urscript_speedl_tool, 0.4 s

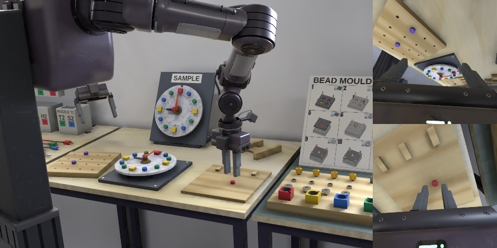R 96 520 1302, -1 100 0, 67 0 -74, 26. L -349 427 1680, 26 84 -48, 88 0 48, 110. Base. Camera 571, -2 27 96, 100 7 0

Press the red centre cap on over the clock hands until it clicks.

speedl(in_tool([0.000, 0.001, 0.019, 0.00, 0.00, 0.00]), a=5) # right
rq_move(194) # right
speedl(in_tool([0.001, -0.001, 0.000, 0.00, 0.00, 0.00]), a=5) # left
rq_move(1) # left
set_base([0.000, 0.000, 0.000])
